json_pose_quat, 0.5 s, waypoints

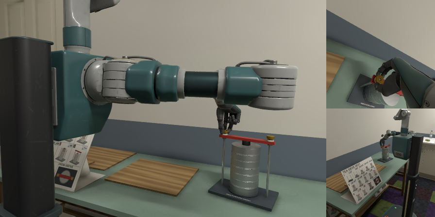R 528 -285 246, 0 1 -100, 98 -18 0, 18, tips 15 28 124, 24 60 125, 6 62 125, -10 41 64, -21 40 57. Base. Camera -368 -553 416, 84 53 -10, 53 -85 2
{"arm": {"position": [0.528, -0.285, 0.246], "rotation": [0.004, -0.769, -0.639, -0.005], "gripper": 0.018, "thumb": [0.015, 0.028, 0.124], "index": [0.024, 0.060, 0.125], "middle": [0.006, 0.062, 0.125], "ring": [-0.010, 0.041, 0.064], "little": [-0.021, 0.040, 0.057]}, "base": [0.000, 0.000, 0.000]}

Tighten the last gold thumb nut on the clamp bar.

{"arm": {"position": [0.528, -0.287, 0.245], "rotation": [0.007, -0.921, -0.390, -0.003], "gripper": 0.003, "thumb": [0.018, 0.058, 0.112], "index": [0.021, 0.045, 0.119], "middle": [0.006, 0.047, 0.118], "ring": [-0.010, 0.040, 0.058], "little": [-0.021, 0.040, 0.054]}}
